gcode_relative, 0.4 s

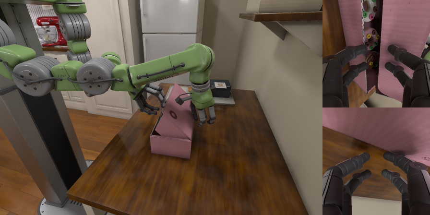R 705 -11 85, 14 21 -97, -44 89 13, 23, tips 18 -18 146, 18 20 147, -18 17 146, -18 -18 146. L 528 6 116, 75 -4 -66, 66 -1 75, 35, tips 19 27 147, 18 -23 145, -18 -23 145, -18 25 147. Base. Camera 669 -565 444, -20 85 -49, 98 21 -3

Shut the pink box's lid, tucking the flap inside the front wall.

T1 G91 G1 X-27.3 Y0.0 Z31.7 A0.0 B0.0 C0.0 S26.7
T1 M100 (index) 0.0 -1.0 -0.3
T2 G91 G1 X0.0 Y-0.1 Z-2.0 A0.1 B2.1 C0.2 S35.9
T2 M100 (thumb) -0.8 0.2 0.2
T2 M100 (ring) 0.0 -1.2 -0.1
